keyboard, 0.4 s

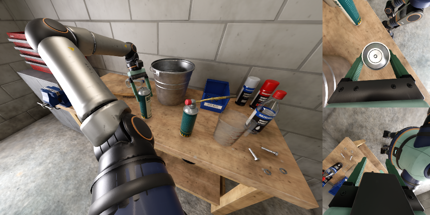R 245 74 -15, 2 100 -3, -92 1 -40, 58. L -86 315 473, 27 89 -36, -79 0 -61, 65. Camera 1361, 0 63 77, 100 0 0

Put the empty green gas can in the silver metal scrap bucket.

L> a1 r99 w1 q18 x10
